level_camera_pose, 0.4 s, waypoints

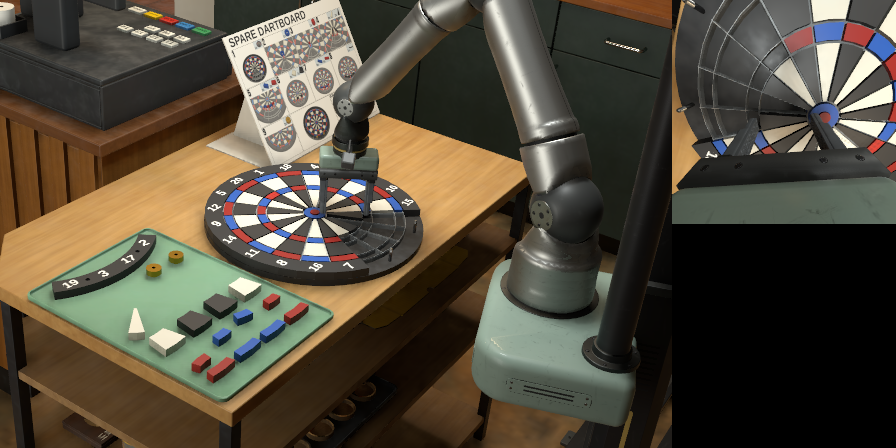R 86 983 1762, 0 100 0, -100 0 -3, 74. Base. Camera 1029, 3 50 86, 100 -7 0
R521746690500600500400500497074 B500500500

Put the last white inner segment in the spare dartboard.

R514738683500600500400500508078
